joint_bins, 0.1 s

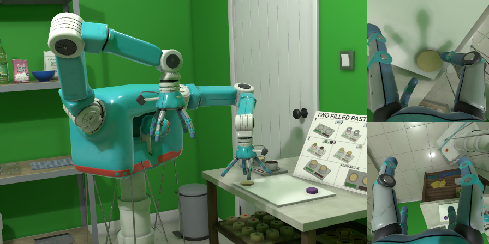R joints 145 69 -125 121 -49 70 146, 353 -226 304, 0 0 -100, 0 100 0, 126, tips 0 -73 123, 72 0 123, 0 72 123, -72 0 123. L joints 63 73 -77 127 -104 75 16, 350 287 44, 1 0 -100, 59 -81 0, 62, tips 0 38 118, 92 0 112, 0 -38 118, -96 0 109. Torso joints 447. Base. Camera 1106 -1320 531, -54 83 -14, 84 54 -5

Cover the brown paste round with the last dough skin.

128 128 128 128 128 128 128 255 128 128 128 128 128 128 128 128 128 128 128 128 126 126 127 126 126 127 128 126 128 128 128 128 128 128 128 128 128 128 128 128 128 128 128 128
